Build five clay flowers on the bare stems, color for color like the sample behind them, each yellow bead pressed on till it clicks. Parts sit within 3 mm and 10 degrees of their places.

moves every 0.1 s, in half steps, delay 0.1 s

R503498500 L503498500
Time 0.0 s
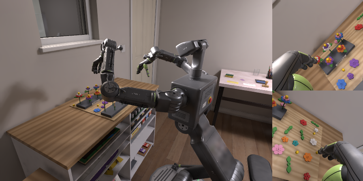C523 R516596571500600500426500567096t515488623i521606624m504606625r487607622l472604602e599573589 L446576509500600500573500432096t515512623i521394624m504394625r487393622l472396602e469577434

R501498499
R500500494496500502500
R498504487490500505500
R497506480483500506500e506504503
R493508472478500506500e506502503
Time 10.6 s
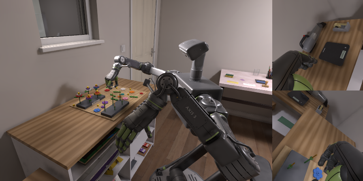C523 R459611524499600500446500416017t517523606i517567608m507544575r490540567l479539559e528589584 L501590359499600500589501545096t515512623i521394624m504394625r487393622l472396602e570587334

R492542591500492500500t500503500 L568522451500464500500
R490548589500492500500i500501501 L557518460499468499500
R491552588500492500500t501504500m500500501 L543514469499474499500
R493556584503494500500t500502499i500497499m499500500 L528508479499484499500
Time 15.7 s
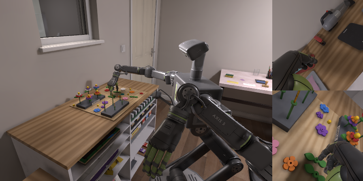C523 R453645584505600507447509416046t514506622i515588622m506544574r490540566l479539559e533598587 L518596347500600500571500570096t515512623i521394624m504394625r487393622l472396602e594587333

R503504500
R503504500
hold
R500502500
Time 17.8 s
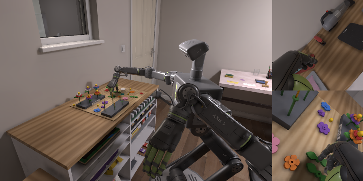C523 R453648584505600507447509416045t514506622i515588622m506544574r490540566l479539559e533599587 L518596347500600500571500570096t515512623i521394624m504394625r487393622l472396602e594587333

R498502487
R498502482
R498502479i500502501
R498502476
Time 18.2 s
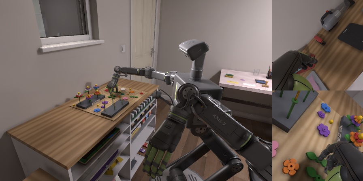C523 R453648582505600507447508416045t514506622i515587622m506544574r490540566l479539559e533599587 L518596347500600500571500570096t515512623i521394624m504394625r487393622l472396602e594587333

R496504475
R496504475
R495504476i500503500
R495504479
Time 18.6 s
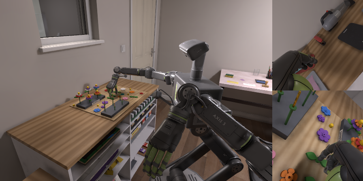C523 R452648576505600507447508416045t514506622i515587623m506544574r490540566l479539559e533600587 L518596347500600500571500570096t515512623i521394624m504394625r487393622l472396602e594587333

R497504486
R500504492
R501504496i501503499
R501504499
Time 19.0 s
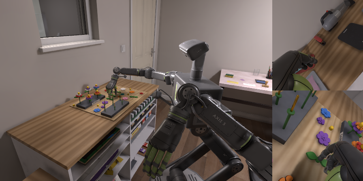C523 R451648574505600507447508416045t514506622i515588623m506544574r490540566l479539559e533600586 L518596347500600500571500570096t515512623i521394624m504394625r487393622l472396602e594587333

hold
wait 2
R501500499
R501496499
R501494501t501501498i499496495
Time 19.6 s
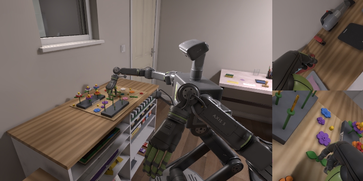C523 R451648574505600507447509416046t514506622i516590622m506544574r490540566l479539559e533600586 L518596347500600500571500570096t515512623i521394624m504394625r487393622l472396602e594587333

R501490501t502508491i500486486
R500488500t502512485i501487487
R500484497t502511488i502490492
R498484496499502501500t501509493i501491498
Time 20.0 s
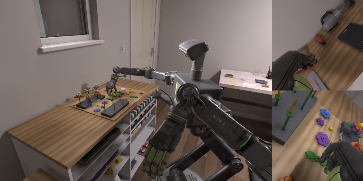C523 R451646574505600507447509416029t516516610i516576608m506544574r490540566l479539559e532599586 L518596347500600500571500570096t515512623i521394624m504394625r487393622l472396602e594587333

R494486489497504503500i501495500
R490492482496504504500i500495500
R482498475493506504500t500501500i500497500
R481504471493506504500t500501500
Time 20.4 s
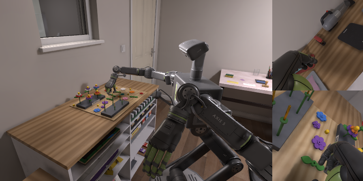C523 R449644571503600505445506417018t517523606i517568608m506544574r490540566l479539559e532599586 L518596347500600500571500570096t515512623i521394624m504394625r487393622l472396602e594587333

R482508475494506503500t500503500
R488510481494506503500
R494508489i500496499
R498506496t500502500i500499500
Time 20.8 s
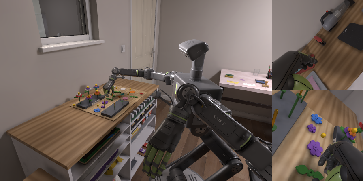C523 R445647565501600500441501419014t517526606i517566608m506544574r490540566l479539559e531601585 L518596347500600500571500570096t515512623i521394624m504394625r487393622l472396602e594587333

Rt501503499i501497498
Rt501501500i500501500
hold
R503498500
hold
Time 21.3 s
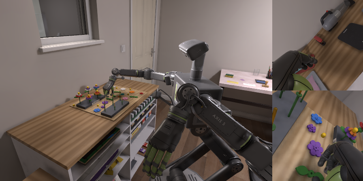C523 R445647565501600500441501419013t518527606i518566608m506544574r490540566l479539559e530601585 L518596347500600500571500570096t515512623i521394624m504394625r487393622l472396602e594587333

R503502500
R503508500
R503510500
R501508499500502503500
R501508499
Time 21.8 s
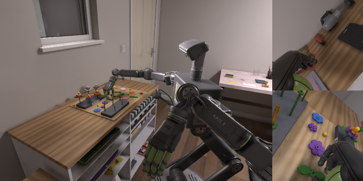C523 R445649565501600500441501419013t518527606i518566608m506544574r490540566l479539559e531602585 L518596347500600500571500570096t515512623i521394624m504394625r487393622l472396602e594587333

R503508500
R503508500
R501508499
R501508499
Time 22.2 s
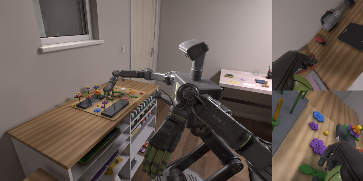C523 R445651565500600500440500420013t518527606i518566608m506544574r490540566l479539559e532603585 L518596347500600500571500570096t515512623i521394624m504394625r487393622l472396602e594587333

R501508499
R501506501
R501504501
R503502500
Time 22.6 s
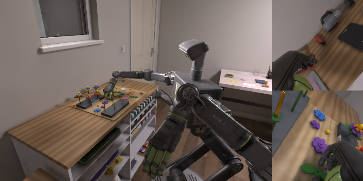C523 R445653565500600500440500420013t518527606i518566608m506544574r490540566l479539559e532604585 L518596347500600500571500570096t515512623i521394624m504394625r487393622l472396602e594587333

R501502499
R501502501
R501502501
R503502500
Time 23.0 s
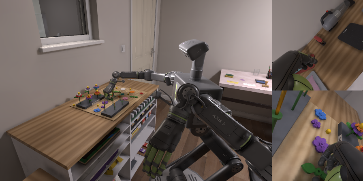C523 R445654565500600500440500420013t518527606i518566608m506544574r490540566l479539559e532604585 L518596347500600500571500570096t515512623i521394624m504394625r487393622l472396602e594587333

R501502499
hold
R500502500
R501502501
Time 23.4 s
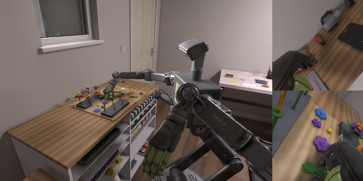C523 R445655565500600500440500420013t518527606i518566608m506544574r490540566l479539559e532604585 L518596347500600500571500570096t515512623i521394624m504394625r487393622l472396602e594587333

R501502501
hold
R501498501
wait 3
Ri499500501
hold
R500500500
R496502499501498499500
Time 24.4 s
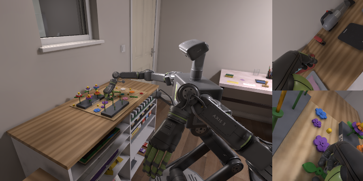C523 R445655565500600500440500420013t518527606i517566608m506544574r490540566l479539559e532604585 L518596347500600500571500570096t515512623i521394624m504394625r487393622l472396602e594587333

Rt500505500i501495500
R497502500
Ri501495500
Rt500502500i500495500
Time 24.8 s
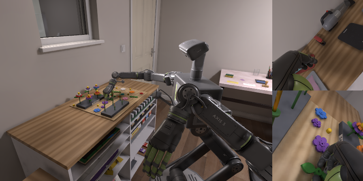C523 R444655565500600501441501419007t518531606i518562607m506544574r490540566l479539559e530604584 L518596347500600500571500570096t515512623i521394624m504394625r487393622l472396602e594587333

hold
Rt500502500i500498500
Rt500500499
Rt500502498i500497498m501500497r500500497l500500498
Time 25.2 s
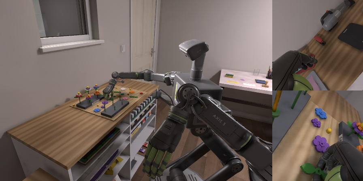C523 R444655565500600501441501419004t518533606i518560608m506544574r490540566l479539559e530604584 L518596347500600500571500570096t515512623i521394624m504394625r487393622l472396602e594587333

Rl501500497
Rt501503499i501496499m500500497r500500497
Rm500500497r500500497l501501498
Rm500500497r500500497l500500498
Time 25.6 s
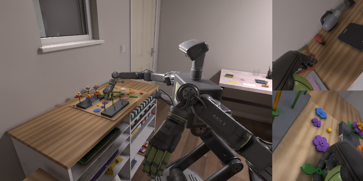C523 R444655565500600501441501419003t518533605i519559607m506544570r490540563l479539556e530604584 L518596347500600500571500570096t515512623i521394624m504394625r487393622l472396602e594587333

Rt500503499m500500497r500500497l500500498
R501496499i500496499m500500497l500500498
R501488499
R500468500m500501498r500501499l500501498
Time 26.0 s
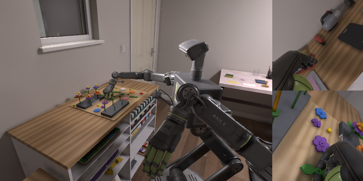C523 R444655565501600501441501419003t518534606i518559607m506544566r491540559l479540554e530604584 L518596347500600500571500570096t515512623i521394624m504394625r487393622l472396602e594587333

R500446500
R505426494500508500500
R512412487500518500500r499501499l500501500
R519414482499526501500
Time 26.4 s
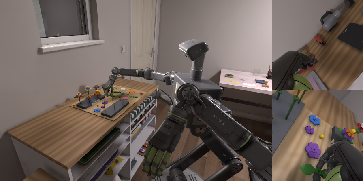C523 R445643564501600501438501422003t518534606i518559608m506545565r491541559l479541552e531601585 L518596347500600500571500570096t515512623i521394624m504394625r487393622l472396602e594587333

R523430478499532501500
R525446477499536499500r500501499
R523458475499538499500
R525468474500538500500
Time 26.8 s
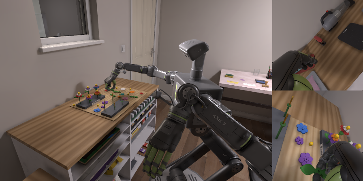C523 R449629559500600501421501439003t518534606i518559608m506545565r490542558l478541552e538596590 L518596347500600500571500570096t515512623i521394624m504394625r487393622l472396602e594587333

R525474474499538501500
R525478477497538500500
R525482477499538499500
R523484475500538500500
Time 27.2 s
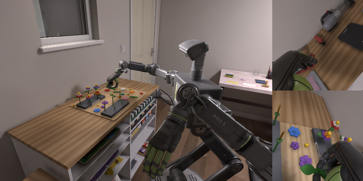C523 R454624554500600500407500464003t518534606i518559608m506545565r490542557l478541552e543594593 L518596347500600500571500570096t515512623i521394624m504394625r487393622l472396602e594587333

R523486475500538500500
R525488477500538500500e503492503
R525490477499538499500e496490499
R523492475499536499500
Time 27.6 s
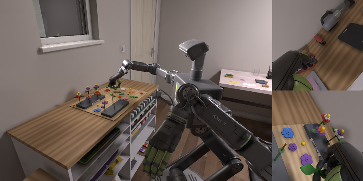C523 R459621549499600501400500492003t518534606i518559608m506545565r490542557l478541552e545593594 L518596347500600500571500570096t515512623i521394624m504394625r487393622l472396602e594587333

R525496474500536500500
R523498475500538500500
R523498475500538500500
R523502475500538500500
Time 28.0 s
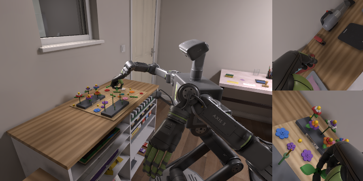C523 R464621544499600501402499519003t518534606i518559608m506545565r490542557l478541552e542592592 L518596347500600500571500570096t515512623i521394624m504394625r487393622l472396602e594587333

R523504475500538500500
R523506475499538499500
R523508475499538499500
R523512478500536500500
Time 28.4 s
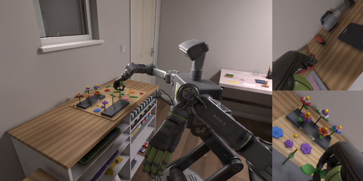C523 R469622538499600501411499546003t518534606i518559608m506545565r490542557l478541552e535593589 L518596347500600500571500570096t515512623i521394624m504394625r487393622l472396602e594587333

R523518478501536499500e465498478
R522524479501534499500e468492478
R516530482500528500500e475492482
R511530488500520500500e483494486
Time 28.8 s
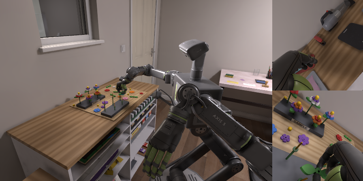C523 R474627533499600502427498569003t518534606i518559608m506545565r490542557l478541552e527592583 L518596346500600500571500570096t515512623i521394624m504394625r487393622l472396602e594587333

R507526496e493494496
R503518500499502499500
hold
hold
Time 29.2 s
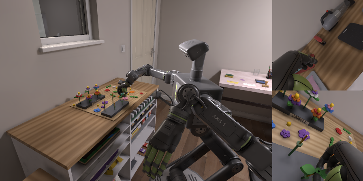C523 R475631532500600501430499572003t518534606i518559608m506545565r490542557l478541552e526591582 L518596346500600500571500570096t515512623i521394624m504394625r487393622l472396602e594587333

R501498501500500500500
hold
R501500501501500501500
R501502501504500501500e496494499
R501504501e496492496
R501506501e499492499
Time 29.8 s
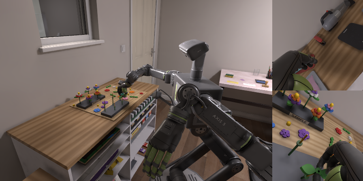C523 R475632533499600503430497572003t518534606i518559608m506545565r490542557l478541552e526591582 L518596346500600500571500570096t515512623i521394624m504394625r487393622l472396602e594587333

R501508501e500496500
R501508501e500498500
R501508501
hold
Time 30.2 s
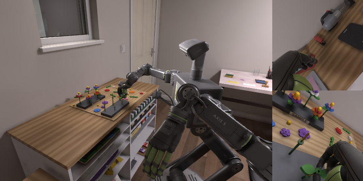C523 R475634533499600503430497572003t518534606i518558608m506545565r490542557l478541552e526590582 L518596346500600500571500570096t515512623i521394624m504394625r487393622l472396602e594587333

hold
hold
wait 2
R502498504
hold
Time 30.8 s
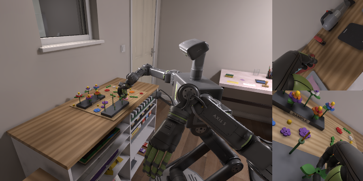C523 R475634533499600503430497572003t518534606i518558608m506545565r490542557l478541552e526590582 L518596346500600500571500570096t515512623i521394624m504394625r487393622l472396602e594587333

Rt500502499i501496497
hold
hold
R501506501t500505498i501494497
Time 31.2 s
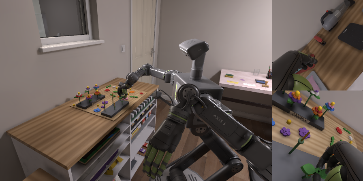C523 R475634533499600503430497572003t518533606i519558607m506545565r490542557l478541552e526590582 L518596346500600500571500570096t515512623i521394624m504394625r487393622l472396602e594587333

R501514501t500508497i501491496
R501520501i502491496m500500499r500501499l500500499
R501524501t501509496
R501522501i502491495m500500499r500501499
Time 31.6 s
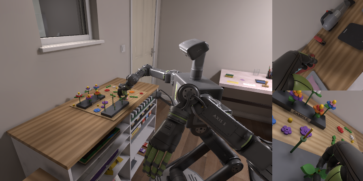C523 R475637533499600503430497572003t517534606i519558607m506545564r490543557l478541552e526591582 L518596346500600500571500570096t515512623i521394624m504394625r487393622l472396602e594587333

R501518501
R501514501501500501500
R501510501t501507497i501493496
R501504501500500500500t500502499i500497499
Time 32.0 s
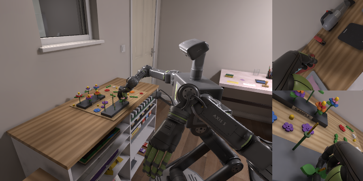C523 R475641533499600504430496572003t518534606i519558607m506545563r490543556l478541551e526593582 L518596346500600500571500570096t515512623i521394624m504394625r487393622l472396602e594587333

Rt500499500i500501500
Rt500496501i500503500
Rt500494501i500505500
hold
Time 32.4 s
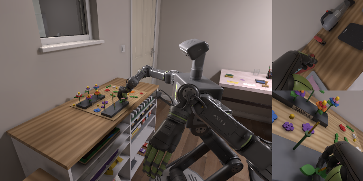C523 R475642533499600504430496572008t517530607i519561608m506545563r490543556l478541551e526593582 L518596346500600500571500570096t515512623i521394624m504394625r487393622l472396602e594587333

Rt500499499i499504500m500499504r500499502l500499502
Rm500499507r500498506l500499503
Rm500499507r500499504
Rm500500506l501498503
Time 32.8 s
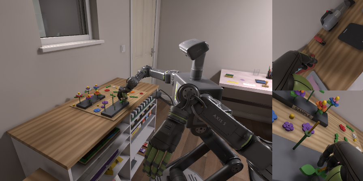C523 R475642533499600504430496572011t517528606i518565608m506543569r490541560l478540554e526593582 L518596346500600500571500570096t515512623i521394624m504394625r487393622l472396602e594587333

Ri499500500r500500502l501498503
Rm500500502l501499503
Rm500500501r500500502
Rr500500502l500500502
R501490501m500500501r500500502
